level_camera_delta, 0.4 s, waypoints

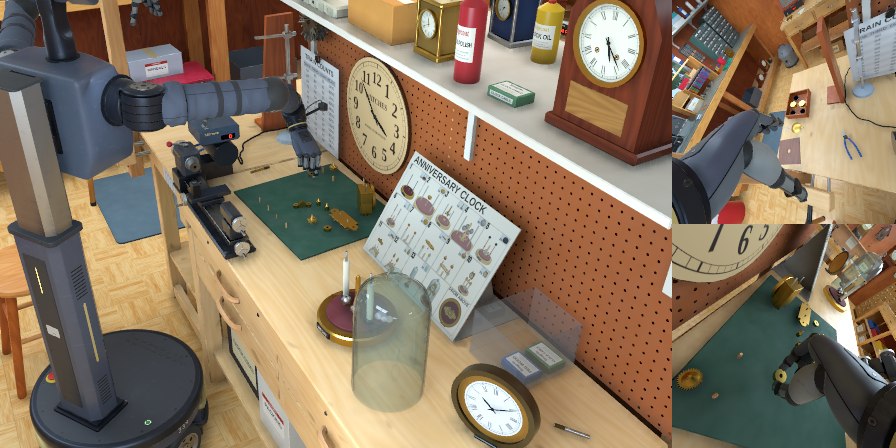R -70 1058 1941, 0 100 0, 48 0 -88, 8, tips 15 31 124, 15 62 126, 6 44 64, -10 41 57, -22 41 52. L -581 655 2196, 0 100 0, -48 0 -88, 96, tips 15 12 123, 21 -106 124, 4 -106 125, -13 -107 122, -28 -104 102. Base. Camera 1111, 0 54 84, 100 0 0

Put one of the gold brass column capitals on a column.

R500484500500500500492t501514496i502486496m500500499r500502499l500500500 L500500500 B500500499
